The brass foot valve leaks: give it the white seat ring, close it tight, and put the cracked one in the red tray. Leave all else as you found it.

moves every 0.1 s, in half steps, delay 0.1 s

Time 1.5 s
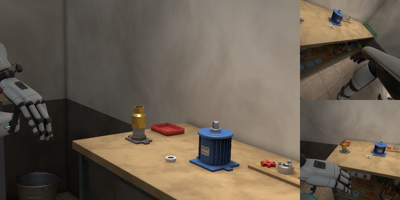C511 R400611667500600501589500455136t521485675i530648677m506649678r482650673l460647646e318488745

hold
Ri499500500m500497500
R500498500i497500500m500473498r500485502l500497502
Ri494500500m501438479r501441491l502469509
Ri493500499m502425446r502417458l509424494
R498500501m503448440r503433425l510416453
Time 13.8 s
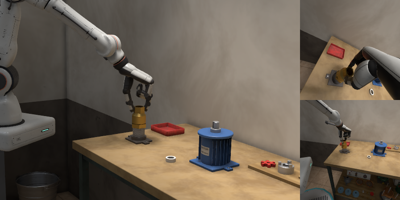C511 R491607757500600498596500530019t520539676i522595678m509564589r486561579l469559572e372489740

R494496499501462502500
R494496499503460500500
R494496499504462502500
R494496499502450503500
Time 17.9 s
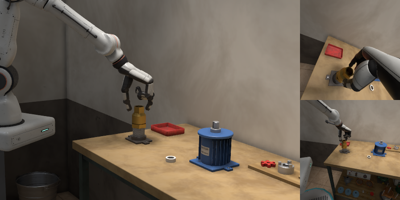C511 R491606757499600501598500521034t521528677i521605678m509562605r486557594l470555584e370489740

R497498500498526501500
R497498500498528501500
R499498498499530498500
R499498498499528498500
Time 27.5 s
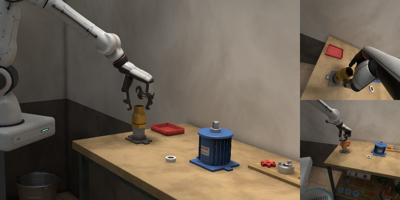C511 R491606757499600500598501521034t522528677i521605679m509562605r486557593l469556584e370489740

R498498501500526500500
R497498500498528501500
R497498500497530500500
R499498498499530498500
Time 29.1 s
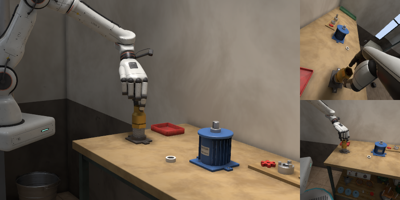C511 R491605757502600500520500402034t522528677i521605679m509562605r486557593l469556584e391496753

R496504501502606503500
R496504501502606503500
R496504501502606503500
R497504500504604502500
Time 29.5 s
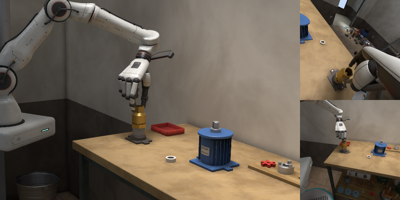C511 R490605757501600499443500418034t522528677i521605679m509562605r486557593l469556584e410509757

R497504500506602501500t500504500i500494499
R497502500506594501500t500505500i500493499
R497500500504578499500t500505500i500494500
R496500501504558499500t500504500i500496500
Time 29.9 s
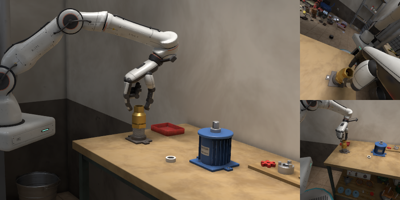C511 R491606757501600498404500471030t522530677i521602678m509562605r486557593l469556584e422520751

R496498501504538499500t500504500i500496500
Rt500499500i500495500
Ri500495500
R498498501503496500500i500495500
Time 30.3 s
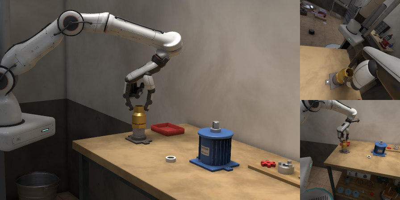C511 R490606757500600498400500509025t521533677i522597678m509562605r486557593l469556584e423520747

R498498501503486500500i500495500
R497500502502468499500t500503500i500498500
R496498501500444500500t501510498i501491497m500500498r500501498l501500498
R497498500498418501500t501517496i502484495m500499495r500500496l501501496
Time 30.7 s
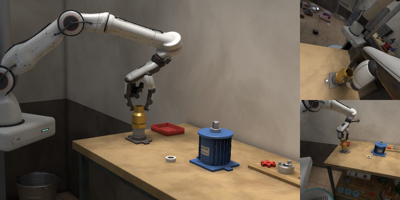C511 R490606757500600500400500498024t522532677i522592679m509562605r486557593l469556584e423520749

R496498501498400501500t501521495i503481494r500500496
R494494502497394500500m500500495r500500496l501501496
R494494502497392500500t500519496m500500495r500500496l501501497
R494494502498392501500m500500496r500501496l500501497
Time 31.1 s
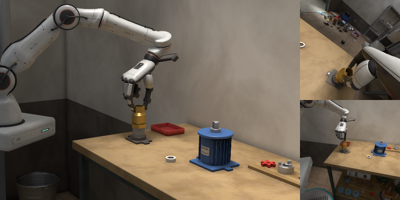C511 R490606757500600500425500434021t523535676i522591678m509561600r486557589l470557580e415513756

R493494500498390501500i502481494m500500496r500501496l500501497
R494494499497392500500m500500496r499501496l500501497
R496494501499392498500t498518495m500500496r499501496l500501497
R496492501499392498500m500501496l500501497
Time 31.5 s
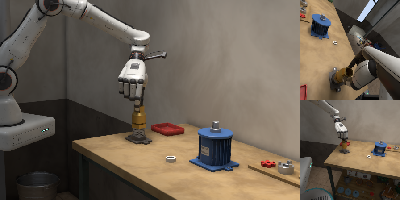C511 R490606756499600500496500400020t524535676i522592678m509562594r486558583l470558576e398500755

R494492499499396498500i503480494r500502498
R494492499500400497500
R494492499500404497500t497517496m500502499r500502499l500500499
R494492499500424497500
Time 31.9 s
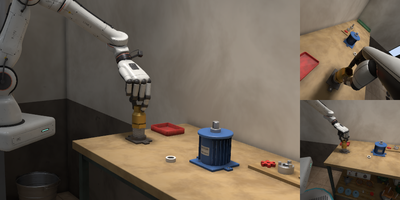C511 R491606756499600499568500427020t524536676i522593678m509563590r486560580l469559573e379491747

R494492499502442499500
R494494499502450499500
R494494499502452499500
R493494497502456499500
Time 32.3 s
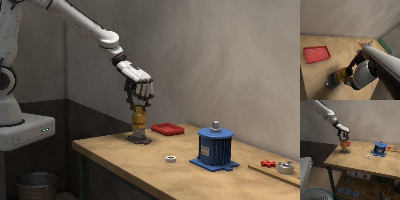C511 R491606756499600499593501463021t522537676i522594678m510564589r486561580l469559572e371489743

R495494496502464499500
R495494496502470499500
R495494496503474500500
R495494496503474500500
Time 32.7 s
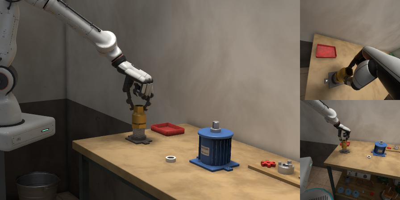C511 R491606756500600499600500496021t522537676i522594678m510564589r486561580l469559572e369489741

R496494498501474502500
R495494496500474500500
R495494496500472500500
R497494495501470502500
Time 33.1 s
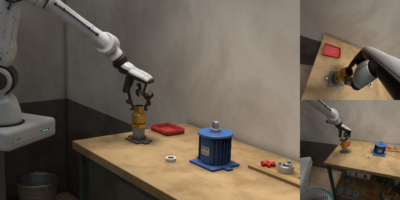C511 R491606756500600499599500516021t522537676i522594678m510564589r486561580l469559572e370489740

R498494497501466502500
R498494497503466500500
R498494497503464500500
R498494497501464502500
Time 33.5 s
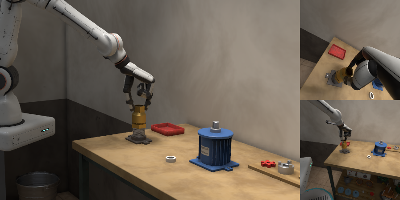C511 R492606757500600499592500539021t522537676i522594678m510564589r486561580l469559572e373489739

R498494497500466500500
R498494497500454500500
R498494497501436502500
R499494498502426503500
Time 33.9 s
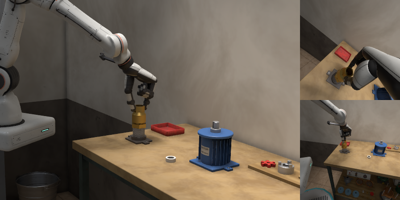C511 R492606757501600499576500565021t521537676i521594678m510564589r486561580l469559572e379491737

R499494498500414503500
R500494500500404503500t500515496i504477493r499501499
R500494500501400504500
R498494501501396504500
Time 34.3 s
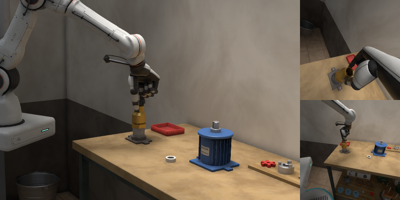C511 R492605757502600499524501597021t521536676i522593678m510564589r486561580l469559572e395497734

R497494500501404504500t500517496i502479494
R497494500498422504500
R500494500498450504500
R500494500498478504500
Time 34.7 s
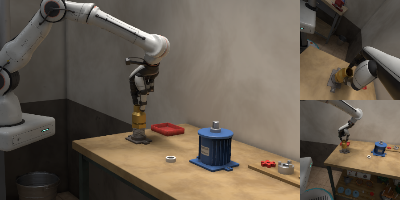C511 R491605758502600500456500590022t521536676i521592678m510564589r485561579l469559572e411508735

hold
hold
R500494500500502500500t500513497i502486496
R497494500500504500500t500504499i501496499
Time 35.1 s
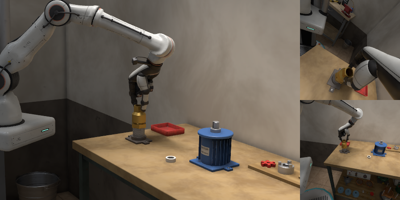C511 R491605758500600500447500585022t521535676i521592678m510564589r485561579l469559572e414510736

R497494500500508500500t500499500i500501500
R497496500500512500500t500499500i500501500
R495496496502522499500t501499500i500502500
R494498495502534499500t500498500i500502500
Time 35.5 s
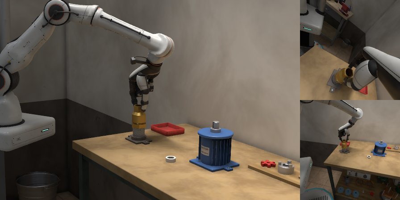C511 R491605758499600500451500587024t520533676i522593678m510564589r485561579l469559572e413510736

R497498495500554497500t501494500i500508500m500500503r500499502l500499502
R496498498500572497500i500510500m500498509r501496505l501498505
R496496498500588497500t501497500m500497511r500497509l502496506
R496496498500596497500i500503500m499498510r500500506l501498507
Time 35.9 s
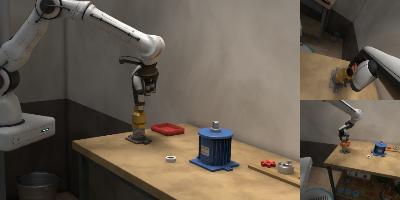C511 R491605757499600499481500598031t521529676i521599678m510564591r485560581l468559573e405503734

R497496500501598494500m499500506r500500504
R496496498501594494500m500500504r500500503l501500505
R496494498501582494500r500500503l501500502
R496494498499568496500r500500503l501500502
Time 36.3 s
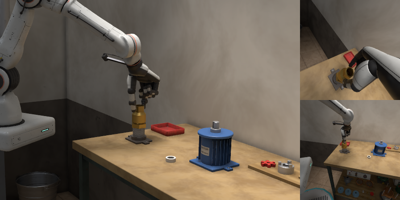C511 R491605757498600500549501587034t521528676i522605678m509562603r486558589l469556581e386493736

R496496501498560494500r500500503l500500502
R497498500498550494500r500499502
R497498500498538497500
R497498500499530498500
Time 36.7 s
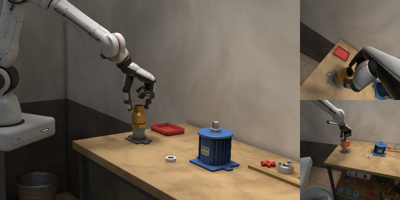C511 R491605757499600501586500552034t522528676i522605678m509561605r486558593l470556585e375490738

R497498500499528498500
R498496501499528498500
R498496501499528498500
R497500500499528498500
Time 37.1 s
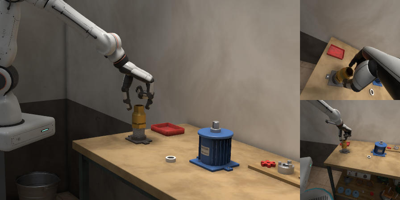C511 R491605757500600500596500527034t522528676i522605678m509561605r486557593l469556585e371489739

R497498500499528498500
R498498501498528501500
R497498500498526501500
R499500498500526500500
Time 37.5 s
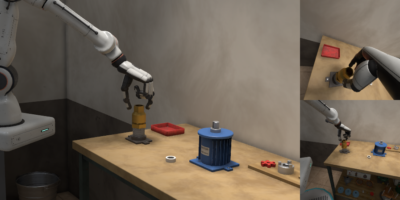C511 R491605757500600500600500506034t522528676i522605678m509561605r486557593l469556585e369489740

R499498498499528498500
R497498500497528500500
R497498500498528501500
R499500498500536500500
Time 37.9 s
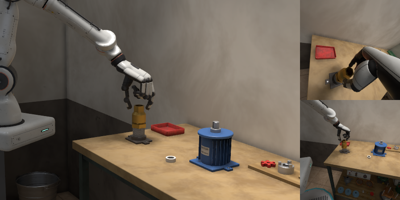C511 R491605757500600500599500485034t522528676i522605678m509561605r486557593l469556585e369489741

R499500498500550500500
R499498498499560498500
R499498498498568501500
R499500498498580501500
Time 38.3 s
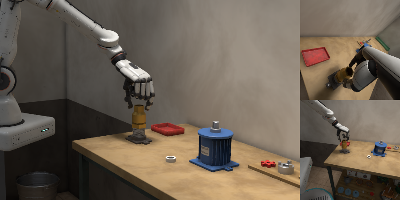C511 R491605757500600501590500457034t522528676i522605678m509561605r486557593l469556585e372489744

R497500500498592501500
R497502500498598501500
R497502500500598503500
R497504500501600504500
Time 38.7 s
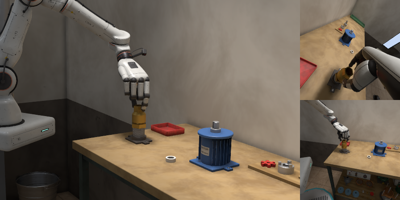C511 R491605757502600500540499408034t522528676i522605678m509561605r486557593l470556585e386494751

R496502501502598503500t500504500i500495500
R496504501502590503500t500505500
R496504501502574503500i500495500
R496504501502558503500t500504500i500495500
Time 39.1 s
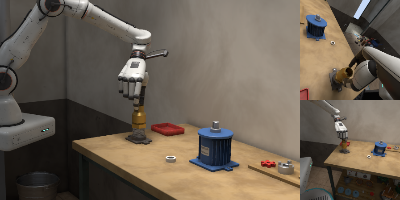C511 R491605757502600500478500403031t522530676i522602678m509561605r486557593l470556585e403504757

R496502501502540503500i500495500
Rt500503500i500495500
R497500500501502502500t500503500i500495500
R496498501500496500500t500504500i500494500
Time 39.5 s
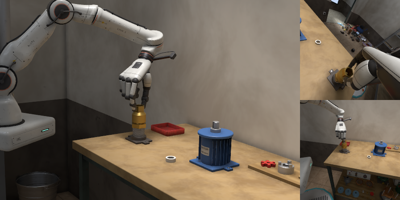C511 R491605757500600500442500418023t522535676i522596678m509561605r486557593l470556585e411510757

R496498501500486500500t500502500i500497499
R497498500501468502500t500509498i501490497m500501497r500500497l501500497
R497498500501444502500t500517496i502483495m500499495r500500496l501501496
R496496498500420500500t500519495i503481494m500500495r500500496
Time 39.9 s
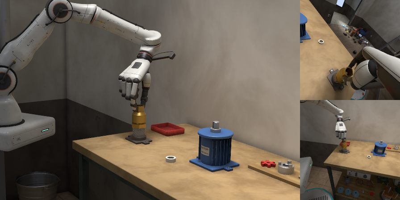C511 R490605757500600500449500414021t522535677i522594678m509561605r486557593l470556585e409508757

R496494498499404498500t500520495i503479494m500500495r500500496l501501496
R496494498499396498500m500500495r500500496
R496494498499396498500m500500496r500501496l501501497
R496494498500398497500m500500496r500501496l500501497
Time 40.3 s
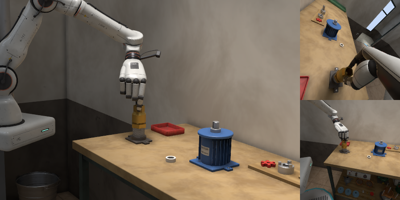C511 R490606756499600500518500402019t522537676i522593678m510562597r486557587l470557579e393497754

R496494498500400497500m500500496r500501496l500501497
R497494500502404499500m500500496r499501496l500501497
R497494500502412499500t500519495m500501497l500501497
R497494500500432497500r499502498
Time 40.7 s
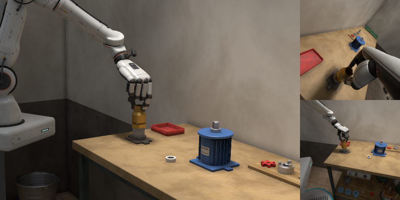C511 R491606756499600499575500433019t522538676i521594678m510562592r486558583l470558575e376490745

R497494500500456497500m499502498r500502498l500501498
R497494500502468499500
R497494500502468499500
R497494500502468499500
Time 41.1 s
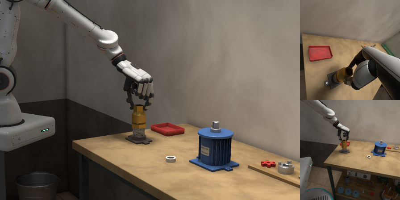C511 R491605756499600499597501476020t522538676i521594678m509564589r486560580l469560572e370489742

R497494500503468500500
R497494500503470500500
R497496500502472499500
R497494500502472499500
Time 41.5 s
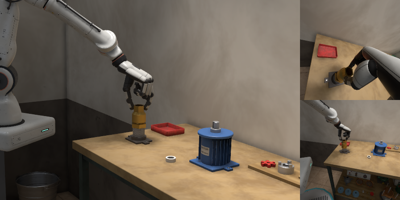C511 R491605756499600499600501500020t522538676i521594678m509564589r486560579l469560572e370489741

R497494500501472502500
R499496498501472502500
R499496498503472500500
R497496500503472500500
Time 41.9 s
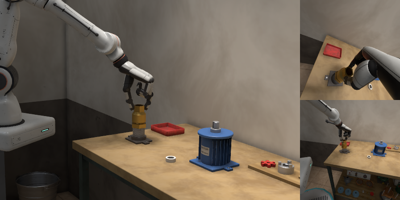C511 R492605756500600499598501521020t522538676i521593678m509564589r486560579l469560572e371489740

R497496500501472502500
R497496500501464502500
R497496500501456502500
R498496501503452500500
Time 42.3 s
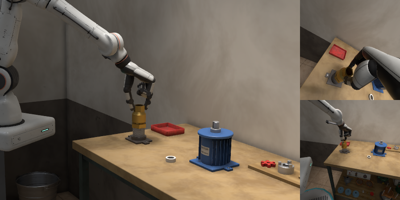C511 R492605757500600499592501540020t522538676i521594678m509564589r486560579l469560572e374490739

R498496501503450500500
R498496501501440502500
R498496501500426503500
R498496501500420503500
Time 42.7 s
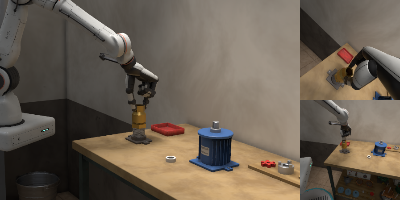C511 R492605757501600499566500575020t521537676i521593678m509564589r486560579l469560572e382492737

R497496502502426503500
R496496501502436503500
R499494498501454504500
R499490498500470503500
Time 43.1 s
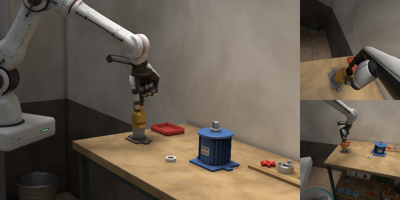C511 R492605758501600500516500599020t521537676i521593678m509564589r486560579l469560572e397498734

R497488500500482503500
R497490500
hold
R497494500500500500500
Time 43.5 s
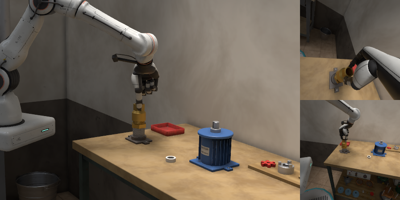C511 R492604758500600500501500600020t521537676i521593678m509564589r486560579l469560572e401500734

R497492500
hold
R496494498
R493492497
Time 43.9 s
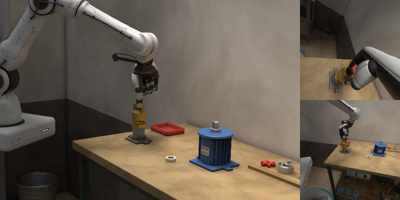C511 R492603758500600500501500600020t521537676i521593678m509564589r486560579l469560572e401500734

R493486497
R496480498
R497468500
R497450500
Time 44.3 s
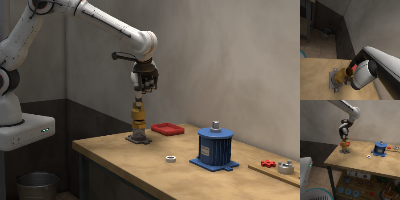C511 R491601757500600500501500600020t521537676i521593678m509564589r486560579l469560572e400500734

R496436498
R497430490
R498440480500502503500
R498464470
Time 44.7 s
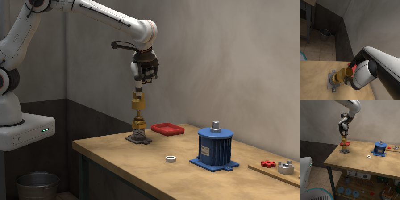C511 R491591757501600500501500600020t521537676i521593678m509564589r486560579l469560572e396498734

R497496458
R496530449500502500500
R496552442
R495568437
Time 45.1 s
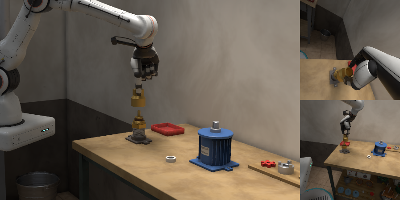C511 R491588748500600500502500600020t521537676i521593678m509564589r486560579l469560572e397498732

R496574436
R496578439
R497578443499502498500
R496580449
